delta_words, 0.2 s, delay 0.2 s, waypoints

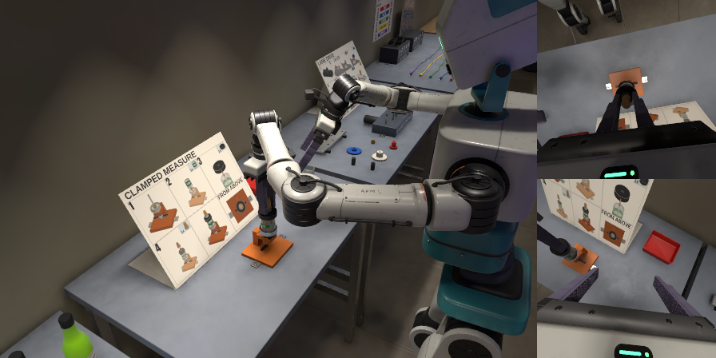R 84 658 1176, -47 88 8, 18 0 98, 128. L -27 706 986, 0 100 0, -58 0 -81, 28. Base. Camera 871, -2 53 85, 100 3 0

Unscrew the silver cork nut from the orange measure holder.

R right 1 L right 0 ccw 34 close 27 B499500500
